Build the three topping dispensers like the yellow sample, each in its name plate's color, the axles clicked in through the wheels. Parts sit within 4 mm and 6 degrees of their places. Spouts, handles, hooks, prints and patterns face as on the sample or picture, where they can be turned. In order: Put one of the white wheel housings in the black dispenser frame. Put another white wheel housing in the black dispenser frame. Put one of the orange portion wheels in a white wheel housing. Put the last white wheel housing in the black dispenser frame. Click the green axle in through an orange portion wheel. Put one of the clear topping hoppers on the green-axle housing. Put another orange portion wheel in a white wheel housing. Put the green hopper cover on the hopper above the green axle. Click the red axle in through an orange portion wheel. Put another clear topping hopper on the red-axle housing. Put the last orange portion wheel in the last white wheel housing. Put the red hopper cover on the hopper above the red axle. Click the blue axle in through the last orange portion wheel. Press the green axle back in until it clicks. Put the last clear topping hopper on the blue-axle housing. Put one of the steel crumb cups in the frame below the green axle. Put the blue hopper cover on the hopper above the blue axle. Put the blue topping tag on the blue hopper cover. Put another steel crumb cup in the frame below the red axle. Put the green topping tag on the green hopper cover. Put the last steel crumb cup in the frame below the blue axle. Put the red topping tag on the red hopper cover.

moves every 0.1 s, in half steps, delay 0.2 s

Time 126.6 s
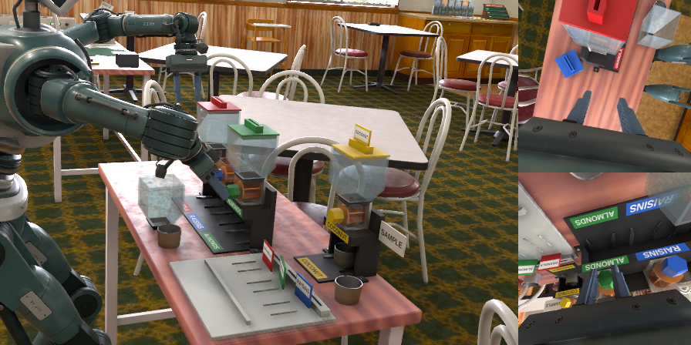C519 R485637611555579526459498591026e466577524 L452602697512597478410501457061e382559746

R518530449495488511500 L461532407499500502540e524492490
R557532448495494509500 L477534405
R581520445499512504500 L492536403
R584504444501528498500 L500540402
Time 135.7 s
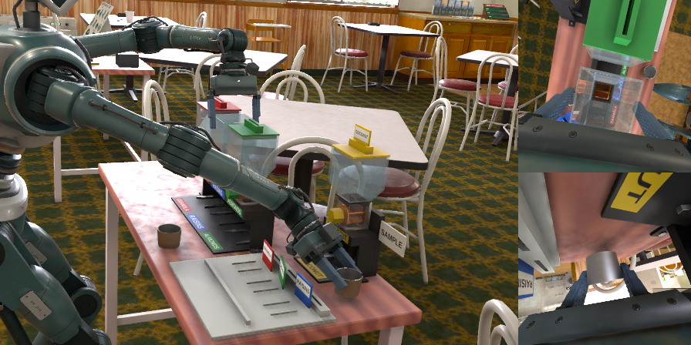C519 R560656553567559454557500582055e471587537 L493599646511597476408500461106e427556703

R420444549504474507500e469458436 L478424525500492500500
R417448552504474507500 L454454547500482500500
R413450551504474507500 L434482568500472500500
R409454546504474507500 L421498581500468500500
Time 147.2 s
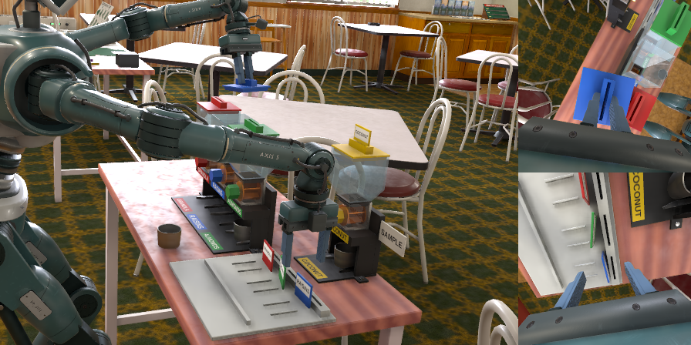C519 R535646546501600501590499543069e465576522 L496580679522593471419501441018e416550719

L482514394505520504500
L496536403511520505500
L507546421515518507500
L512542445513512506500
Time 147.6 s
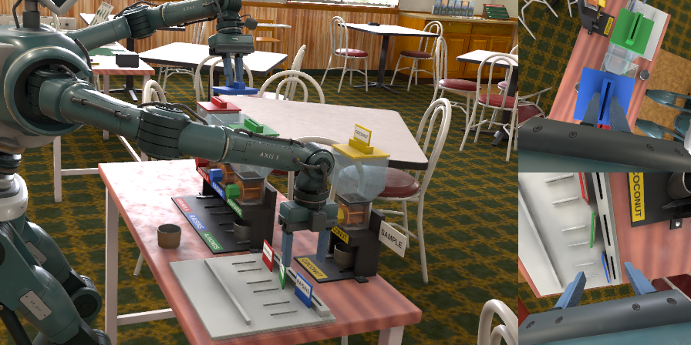C519 R535646546501600501590499543069e465576522 L491580656516594470412500453018e422550710

L510528467509508505500
hold
L501502498
hold
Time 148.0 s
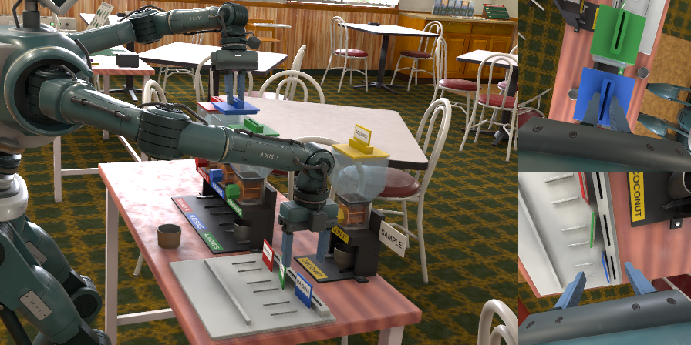C519 R535647546501600501590499543069e465576522 L493588646510597477408500461018e427551700

hold
R502510494500500500460 L500508500
R505520489500500500460 L500518500
R506526487500500500460 L500520500
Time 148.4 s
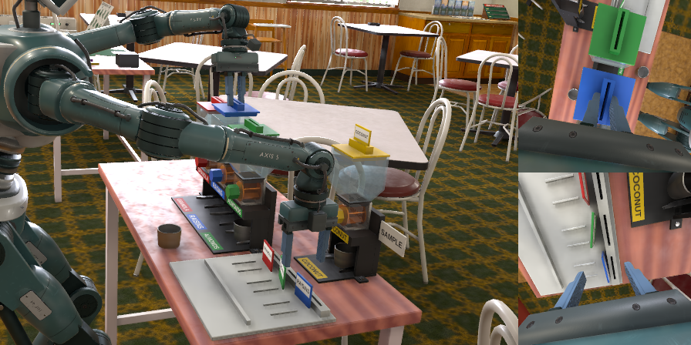C519 R535647546501600501590499543069e465577522 L492589646510597477408500461018e427551701

R505526489500502500460 L500516500
R502530492 L500516500
R504534495 L500516500
R503534497 L500510500
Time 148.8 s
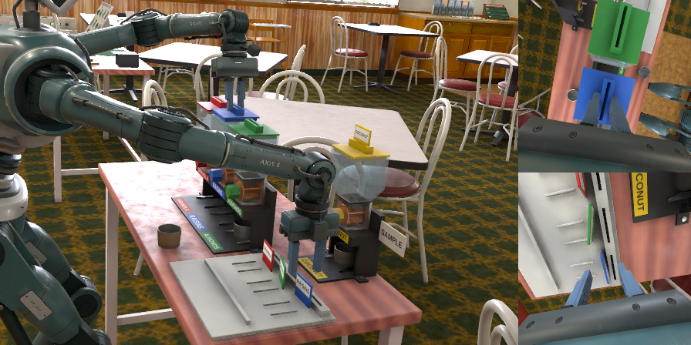C519 R536653544500600500591499542033e466579524 L493593646510597477408500461018e427553702

R501530496
R501520498
L500500500
hold
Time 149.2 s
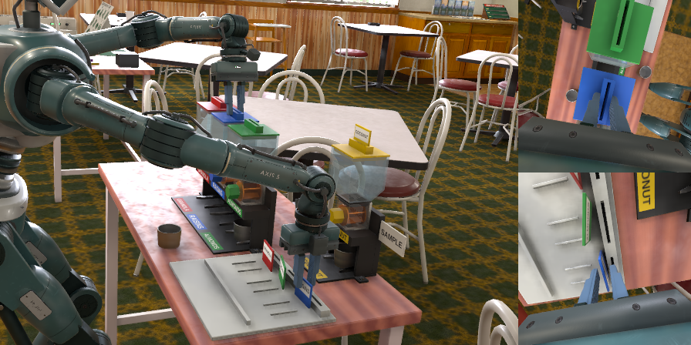C519 R536659543500600501591499542020e466582525 L493594646510597477408500461018e427554702

hold
R500500500500500500480 L500500500500500500513
hold
hold
hold
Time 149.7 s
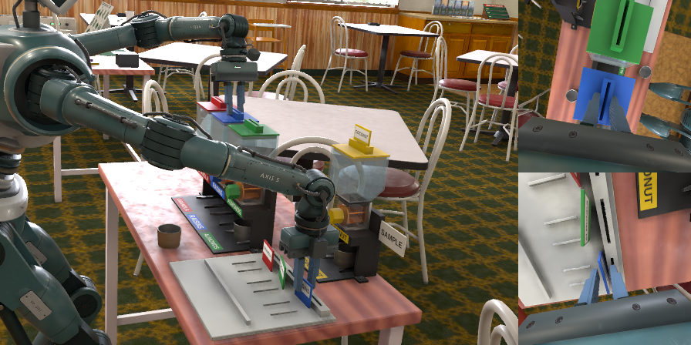C519 R536659543500600501591499542010e466582525 L493594646510597476408500461026e427554702

hold
hold
R500488500 L499490502
R500468500 L499472504
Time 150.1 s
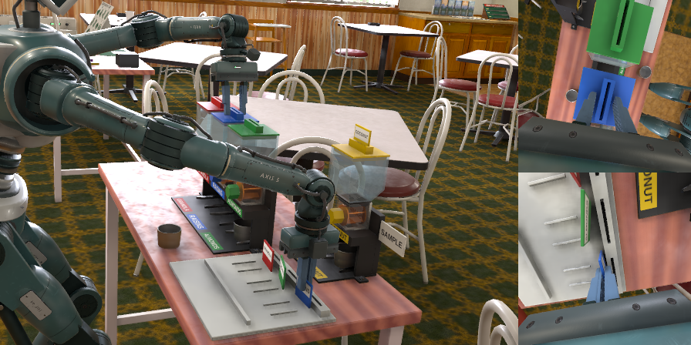C519 R536659543500600501591499542003e466582525 L493594646510597476408500461031e427554702

R500444506 L495450511
R499426518498502499500 L490436520496500499500
R498414533494506498500 L480442538493496496500
R499410546492508498500e507462504 L469468562487494494500
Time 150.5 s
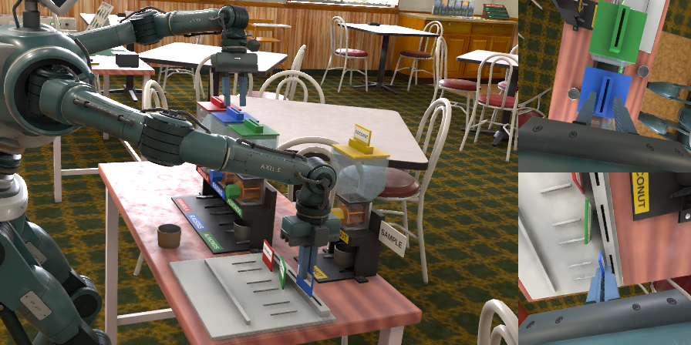C519 R536649545501600500591499542003e465578523 L491585648510596476408500461031e426550703

R498410554492508498500 L460490578481494492500
R497412560492508498500 L457504585480494492500
R498412560492510498500 L456508585480492490500e424528598
R498412560490510497500 L456512585480492490500
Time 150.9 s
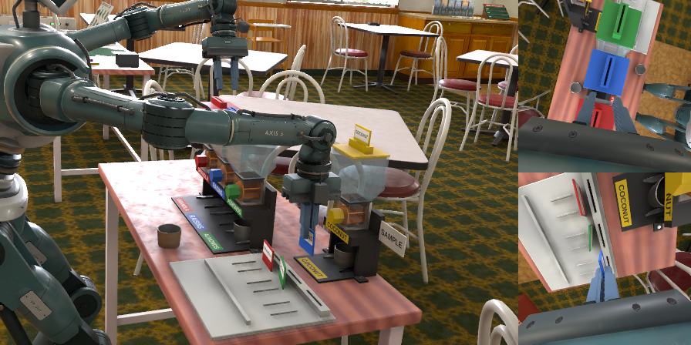C519 R536628557503600494593499536003e467571525 L483581665518591464410500456031e415552721

R497410560490510497500 L456516585478492489500
R497412560493510496500 L456522585480494490500
R497412560492508498500e515456546 L458528583480494490500
R492416562492508498500 L459534580482494490500
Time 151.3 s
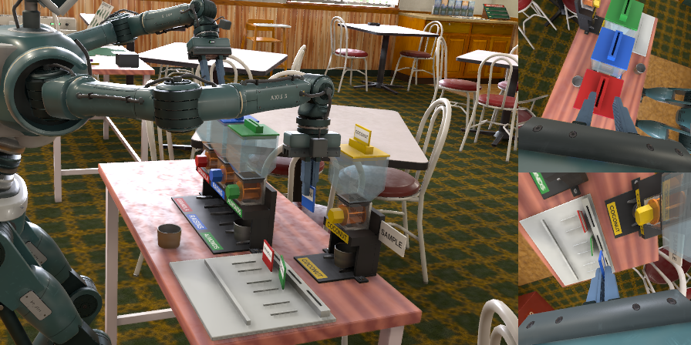C519 R535611568505599488596499529003e471564533 L475584681527584454413501451031e397561739

R483422570496506499500 L460540578482492490500
R473432575498506499500 L463544574484492491500
R464440579500504500500 L469542562486494492500
R456448585504502501500e501462538 L477536547490496493500
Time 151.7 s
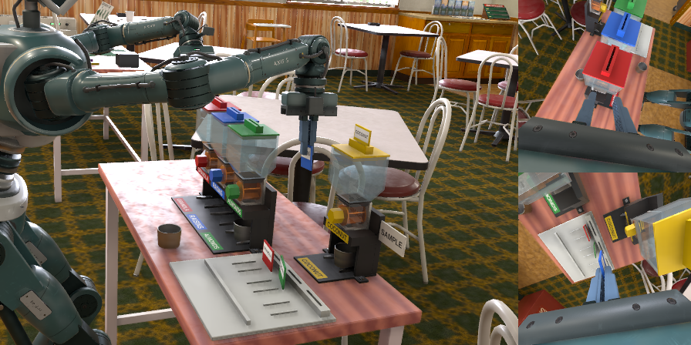C519 R531593584505599484597499524003e473556543 L466594699536575444416501446031e378571748

R451458585506500502500e499458537 L485522529493498496500
R447464586508500502500e494458534
R442470589510500503500e495464532 L499502502
R440472588510498503500e498472535 L500500500
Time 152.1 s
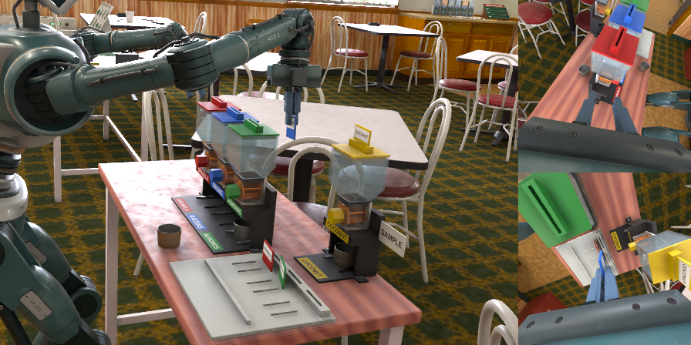C519 R521585602504599488597499524003e473548551 L463597704539571441416501445031e370575750

R440476588510498503500e499480537
R440478588510496503500e500486540
R440482588510494503500e500488542
R439490590510492503500e500490548
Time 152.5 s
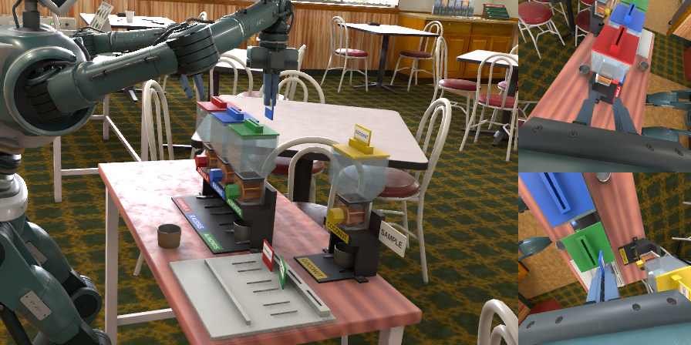C519 R508579621502600495597499526003e473543558 L463597704539571441416501445031e370574750

R441502591508490502500e501496552
R446516590506484502500e502502555
R453524578503484503500e501504551
R465522560503486503500
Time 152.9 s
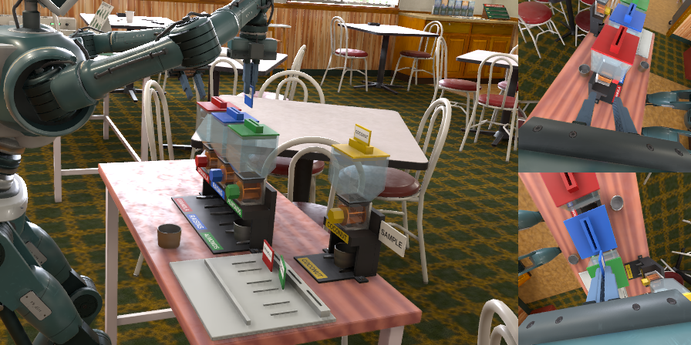C519 R496581640501600499594500534003e473542569 L463597704539571441416501445031e370574750

R481514536502492501500
R493506517
hold
hold
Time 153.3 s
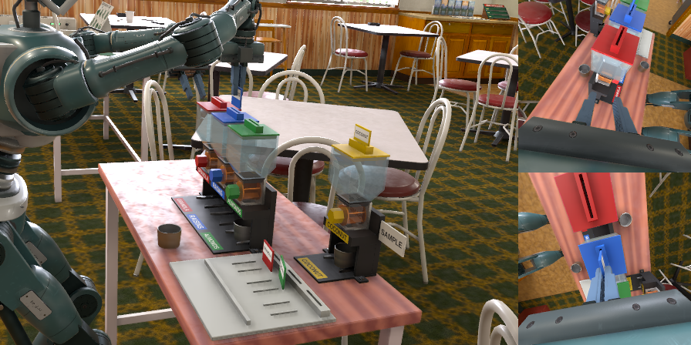C519 R492583647500600500592500539003e473543575 L463597704539571441416501445031e370574750

hold
R501500498500498500500
R499504498
R499512496500498500500
R499518496
R499522498
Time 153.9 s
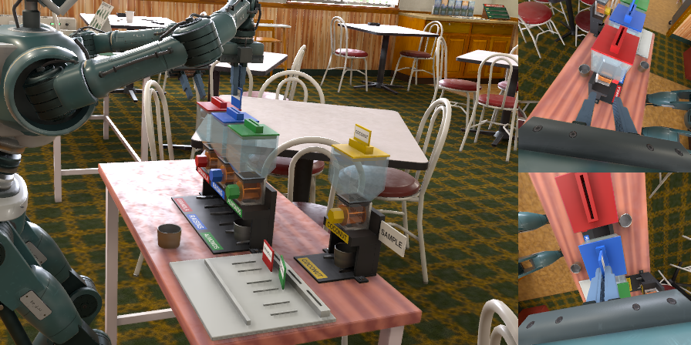C519 R492584646500600501592500540003e473543574 L463597704539571441416501445031e370574750

R500522500
R500522500
R500518500
hold
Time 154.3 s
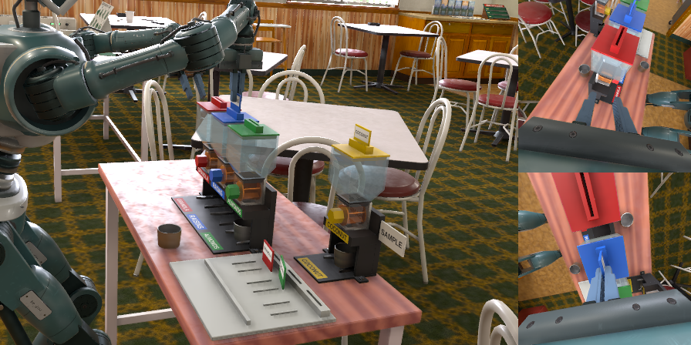C519 R492589646500600501592500540003e474546573 L463597704539571441416501445031e370574750

hold
hold
R500502500500500500511
hold
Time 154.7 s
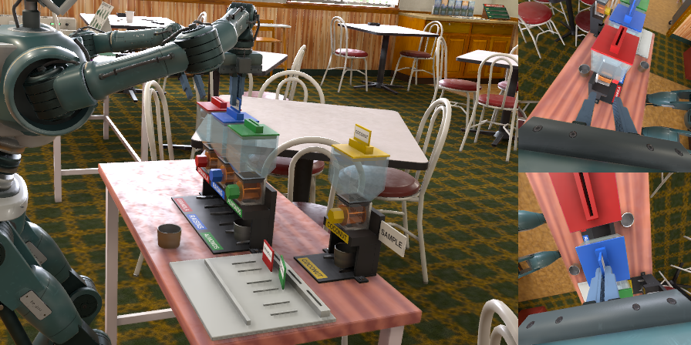C519 R492590646500600501592500540003e474546573 L463597704539571441416501445031e370574750

hold
hold
R500490500
R500472500
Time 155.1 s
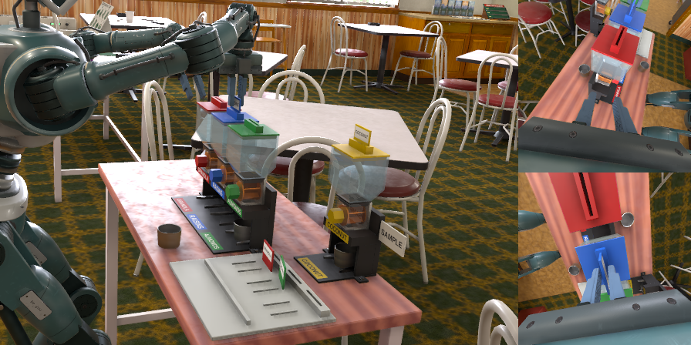C519 R492590646500600501592500540014e474546573 L463597704539571441416501445031e370574750

R500450500
R501432498e484466510
R498424487e483462501
R493426467e485466481
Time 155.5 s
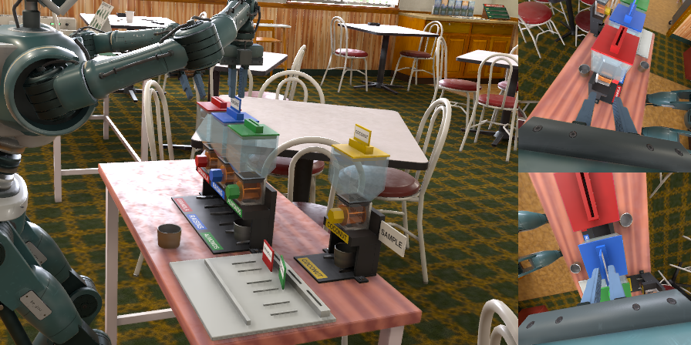C519 R492581646500600501592500540014e473542575 L463597704539571441416501445031e370574750

R492430445e483462459
R489436432e478456443
R489440426e471452437
R489442426e467454438
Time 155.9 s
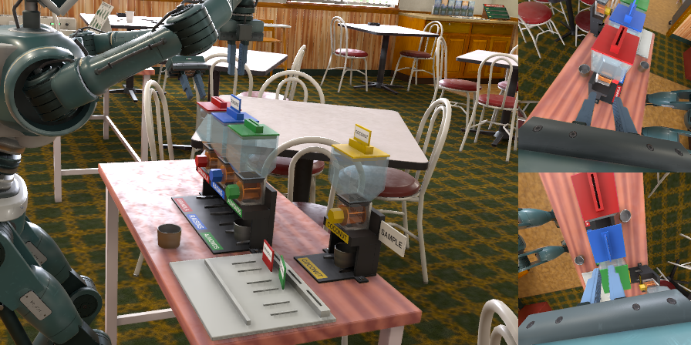C519 R490566636500600501592499540014e469534567 L463597704539571441416501445031e370574750

R488450436e468462448
R490462451e478478462
R495478469e490492478
hold
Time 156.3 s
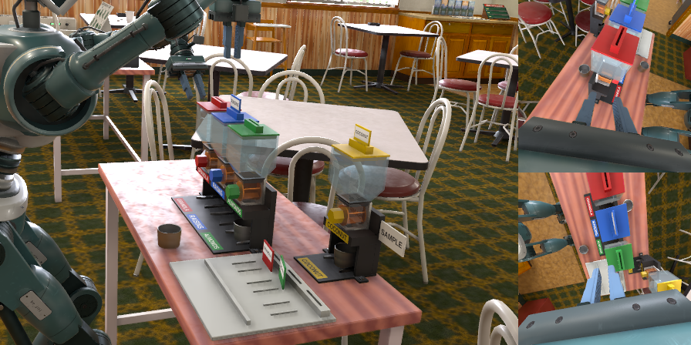C519 R488555622501600501592499540014e463526556 L463597704539571441416501445031e370574750

hold
R500500500
R500500500
R500504500 L500504500
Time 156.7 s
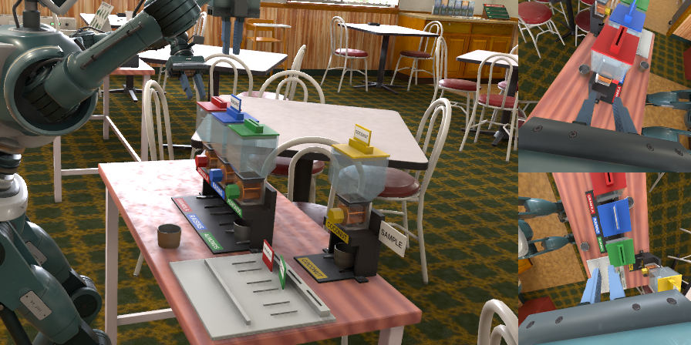C519 R488554621500600500592500540014e462526555 L463597704539571441416501445031e370574750

R500514500e500514500 L500514500e500510500
R500530500e500530500 L500530500e500526500
R502544501e500542500 L500544500e500540500
R502552501e503546497 L502552501e500546500
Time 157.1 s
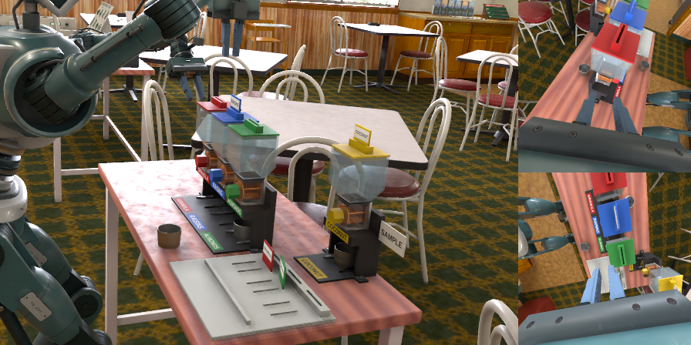C519 R488559621500600500592500540014e462529555 L463602704539571441416500445031e370577750

R500550500e501546496 L500550500e500544500
R500542500e501542498 L500542500e500542500
R500538500e500540500 L500538500e500540500
R500538500e500540500 L500538500e500538500
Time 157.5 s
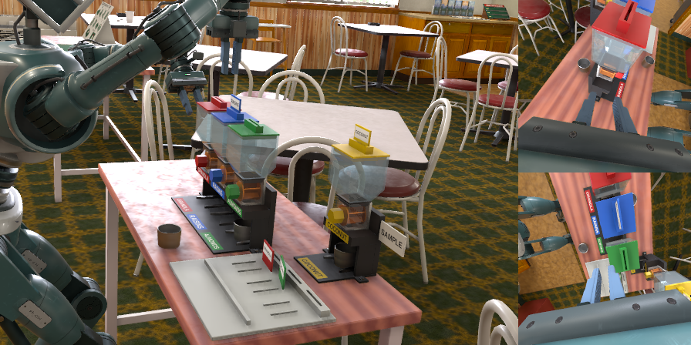C519 R488568621500600500592500540014e463538554 L463611704539571441416501445031e369586750

R500540500e498540499 L500540500e500540500
R500540500e498540499 L500538500e500540500
R499540502e500542500 L500540500e500542500
R500536500e499540502 L500536500e500540500
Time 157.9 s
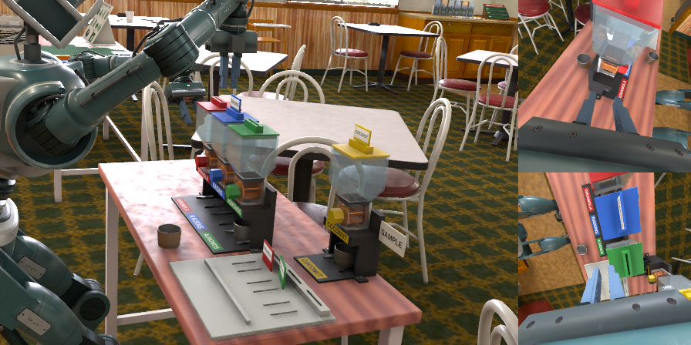C519 R488576621500600500592500540014e463547554 L463619704539571441416501445031e369595750

R500526500e497534503 L500528500e502536501
R500512500e497518503 L500512500
hold
hold
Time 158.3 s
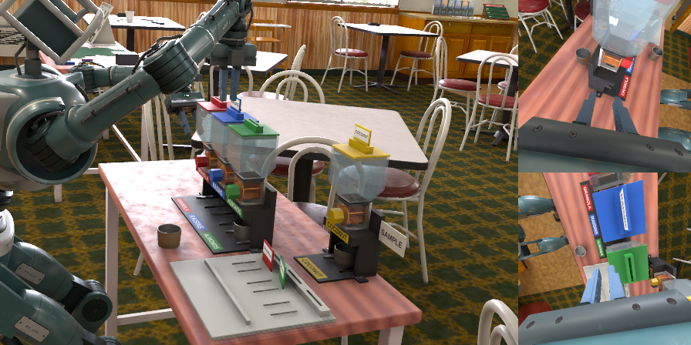C519 R488582621500600500592500540014e462553555 L463625704539571441416500445031e370602750

hold
hold
R510508482504504501500 L487504481500500500540
R522516463506508502500 L472508460500500500540
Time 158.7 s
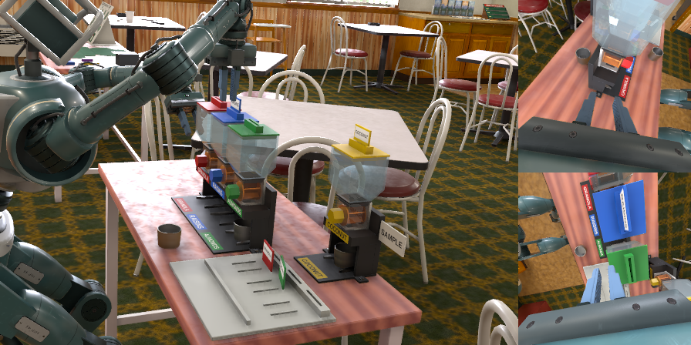C519 R488582621500600500592500540014e462553555 L463625704539571441416501445031e370601750

R537524440509512505500 L457510437499500498540
R549530429511514505500 L448514422497500497539
R554534418511516503500e498538430 L448516409
R555538414511516503500e494538431 L455518401496500499500
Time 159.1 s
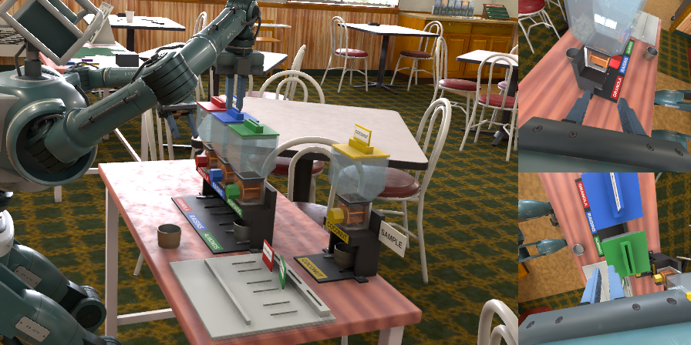C519 R496587608498600508595500531014e463559545 L454627690540570441417501445063e364602751

R555542416511514503500e492540437 L469522396494502498500
R553548420511514503500 L482526392494502498500
R550554423511514503500 L495526392495500496500e561504491
R547560427512514502500 L501526392495500496500e578504484
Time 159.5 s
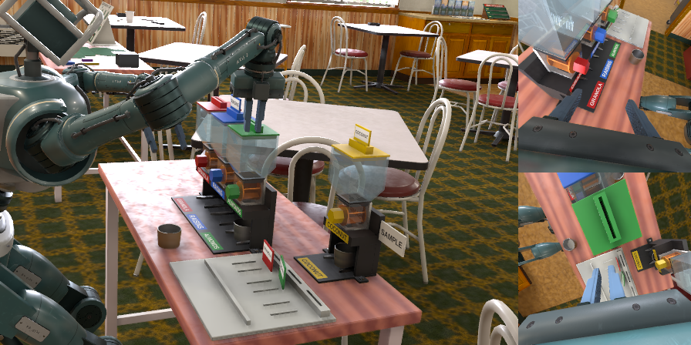C519 R508596590496599517598500521014e462568531 L448632668541567439416501445079e367603750

R546566432510514501500 L510526392495500496500e590510477
R541568439508512500500 L514526393495500496500e597514471
R533558452506510500500 L515526394495500496500
R524544463506508502500 L517528394495500496500
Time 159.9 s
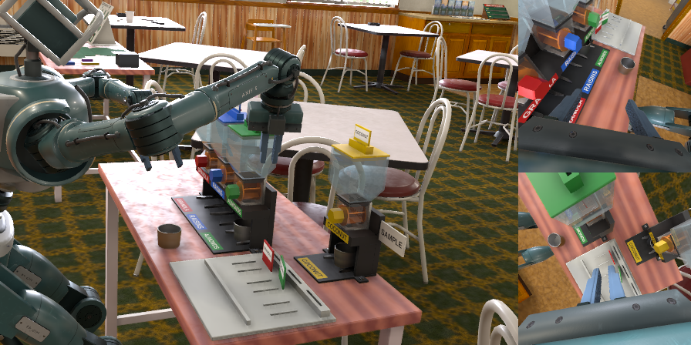C519 R517610577497597524599500511014e460577522 L450638645543564436416502445079e385605746

R512520483 L521526396495500496500
L521528396495500496500
R500500500 L521528396495500496500e581548424
L521526404495498496500
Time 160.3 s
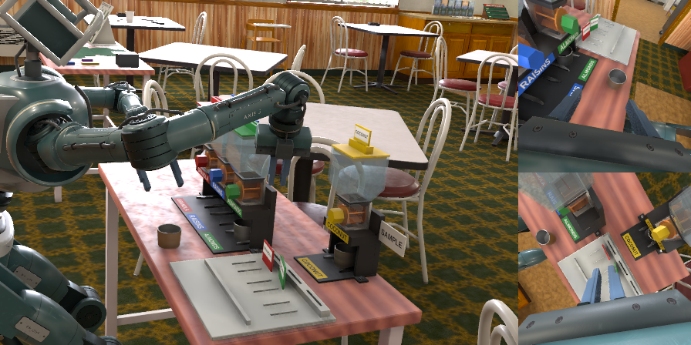C519 R519614573497596526600500509014e459580520 L454643623544560434416502445079e406613733

L518522420494498498500
L513516443
L507508471499500498500
hold
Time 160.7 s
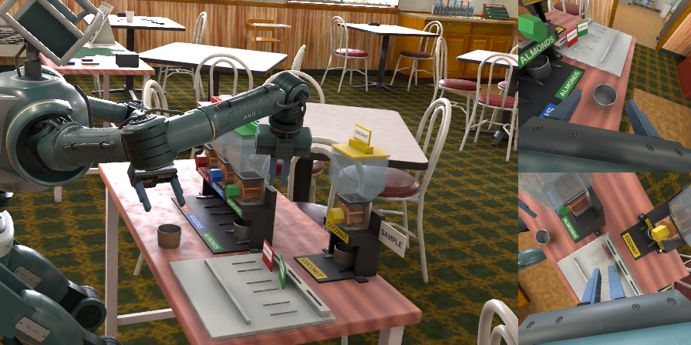C519 R519614573497597526600500509014e459580519 L458647608546557432417501445079e417622719

hold
hold
L506520494
L513538485499500502500
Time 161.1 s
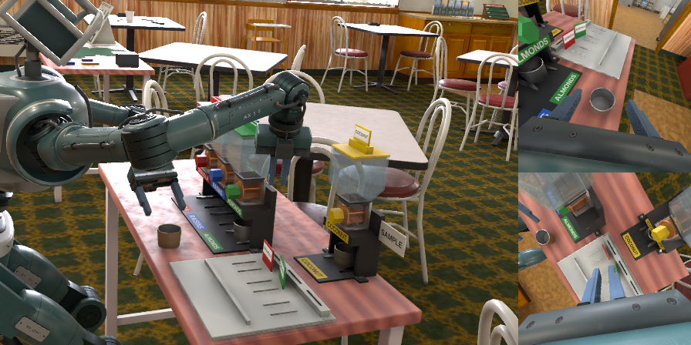C519 R519614573497597526600500509014e459580519 L458647607546557432417501445079e417623718

L515548479e504526478
L515546479e504524478
L512544483e502526480
L511538485e501524482
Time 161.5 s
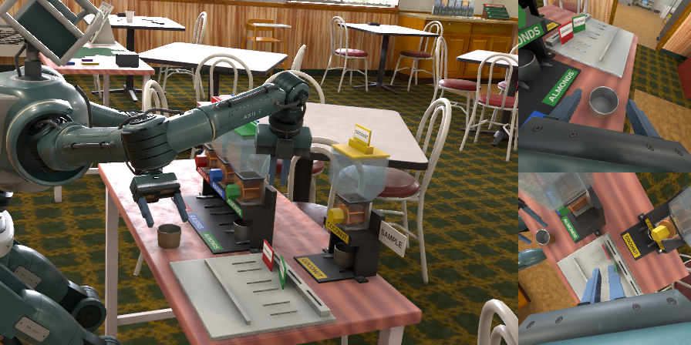C519 R519614573497597526600500509014e459580520 L461657603546557432417501445079e418628714

L507522492e499516489
Le499504496
hold
L500500500
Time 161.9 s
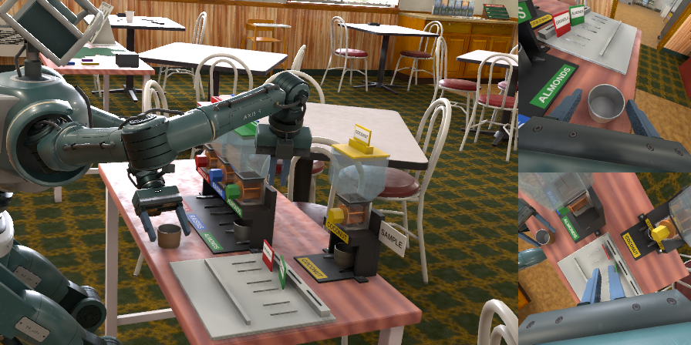C519 R519614573497597526600500509014e459580520 L462661602545557432417501445079e418631711

R501504498500500500506 L500500500500498500470
R504522493 L500500500
R510544486 L500500500500500500500
R517570478
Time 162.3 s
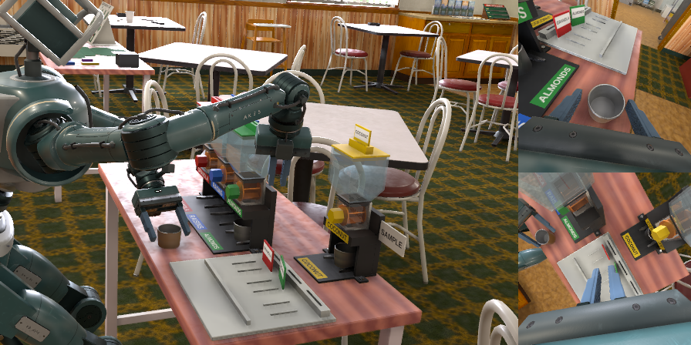C519 R519616573497597526600500509020e459581519 L462661602546557432417501444070e418632711

R521590473
R522600469e495528488
R520596468e497524491 L500496500
R516578474e501520496 L500480500500500500492
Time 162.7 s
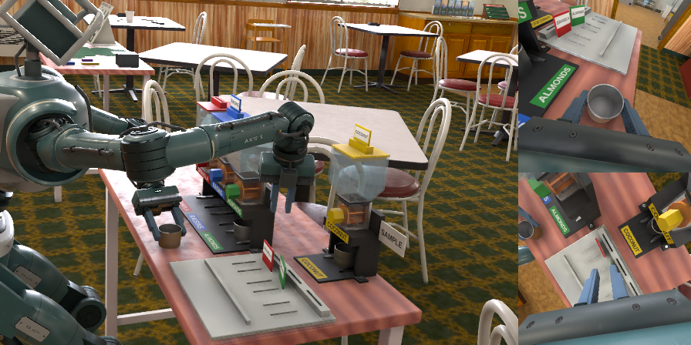C519 R523636566497596526600501509020e459587517 L462661602546557432417501444057e418632711

R514560481 L501462502500498500500
R507532490 L502462521500488500500
L504468541500474500500e488500519
L506484556500466500500
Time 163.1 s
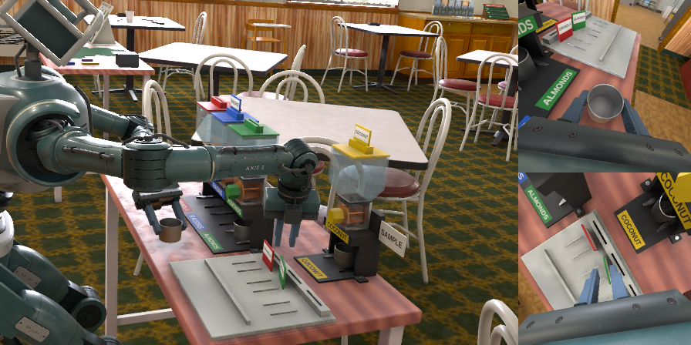C519 R526646563497596526600501509020e459591516 L462655605550557435420501440057e418629712

L507496559500464500500
L507502561500462500500
L507502561500462500500
L507502561500462500500
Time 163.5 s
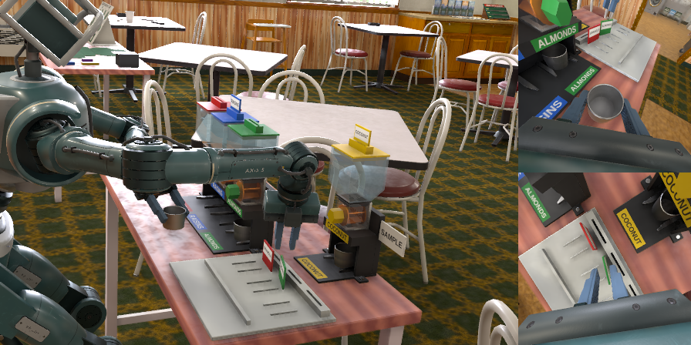C519 R525646563497596526600500509020e459591516 L464653617565557450439500421057e413633716

L505504558500464500500e483514509
L504502556501466498500e487506509
L503504551502468501500e516448517
L503504553502468501500e542388521
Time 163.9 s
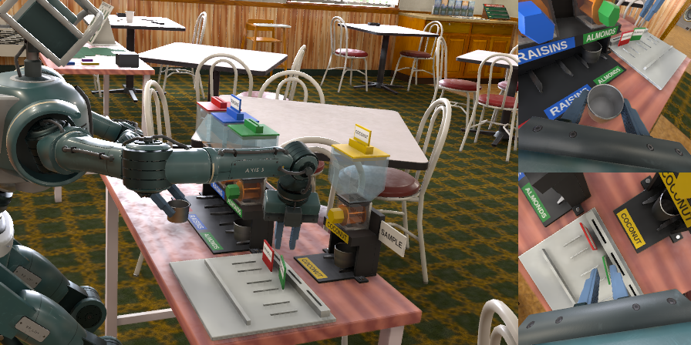C519 R526646563497596526600500509020e459590516 L465654628575557466459500409057e409637719

L505500560502464501500e543378517
L504498564500462500500e520428508
L504496564500462500500e503478505
L502496561499464502500e494502505
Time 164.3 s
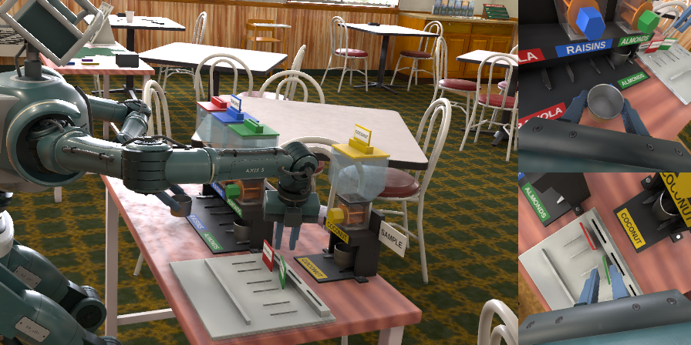C519 R525646563497596526600500509020e459590516 L465654640582556486483500402057e416617722

L500494561499464502500e494506505
L500494563500462500500e499496502
L500496563501462498500e504482501
L500504561500464500500e504476499
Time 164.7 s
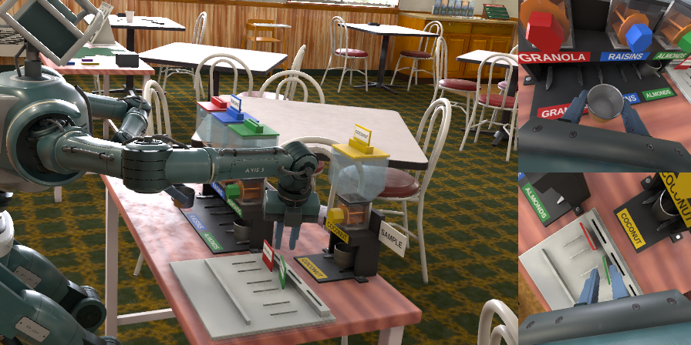C519 R525646563497596526600500509020e459591516 L465653655582556510513500401057e415617723

L500516561502464501500e507476498
L499522552502468501500e507484496
L499518537500476500500e505490497
L499512523500486500500e502494499
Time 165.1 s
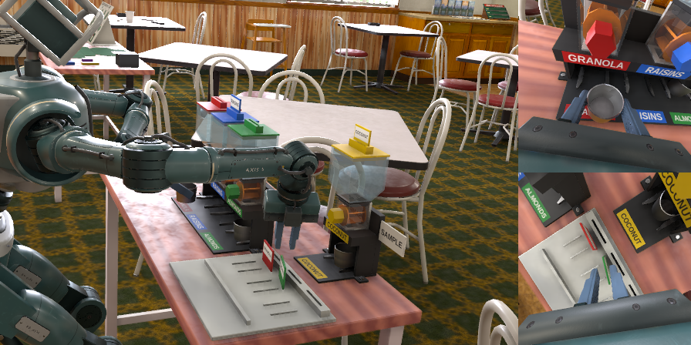C519 R525646563497596526600500509020e459590516 L466655665578556528534500406057e416613723

L499504510500494500500e500498500
hold
hold
R500504500 L504500501
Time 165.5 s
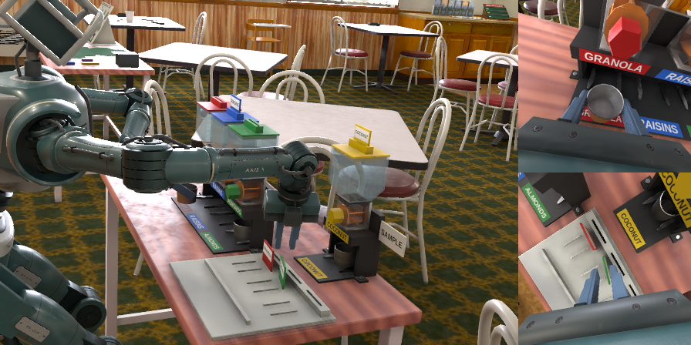C519 R526646563497596526600500509020e459590516 L465657668576556533540500408057e416612723

R501516498499498498500 L520502508e502482501
R501532496 L537502515e504466501
R501544496 L549504519e506452500
R501546496 L554504523500500500500e504460499
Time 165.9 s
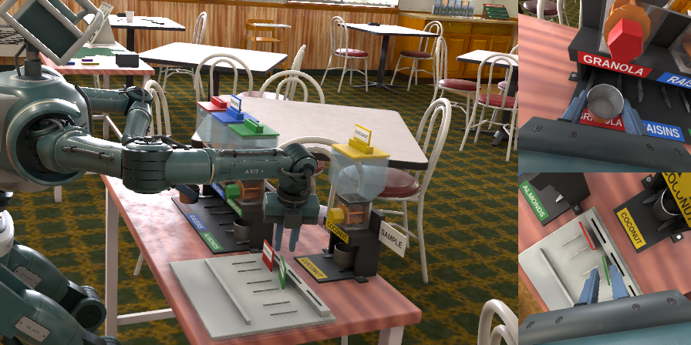C519 R526649563498597526600499510020e459591516 L469657670576556533540500408057e417609723

R501542496 L553502524e502472499
R501534498e502510501 L546504520
R500520500 L535508515
R500506500 L524510509
